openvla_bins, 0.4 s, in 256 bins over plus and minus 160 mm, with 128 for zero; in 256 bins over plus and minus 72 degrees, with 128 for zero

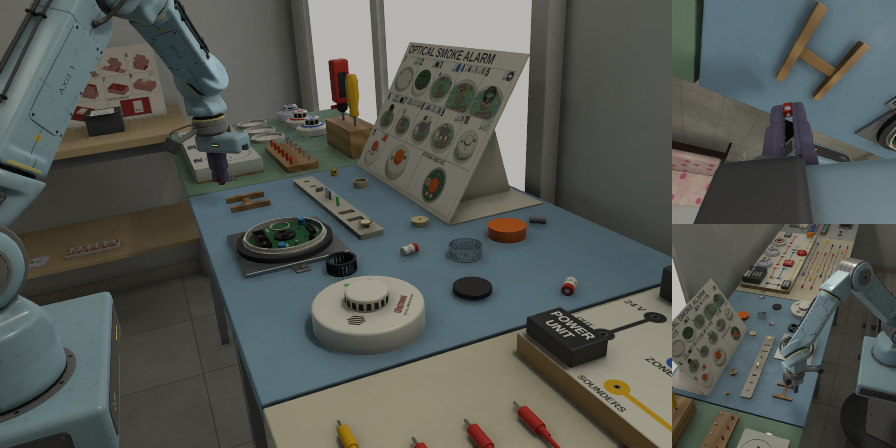R -237 -98 1129, 9 92 38, 88 10 -47, 9. Base. Camera 384, -9 -92 -38

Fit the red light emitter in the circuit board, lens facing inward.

155 139 88 134 179 149 22 128 128 128
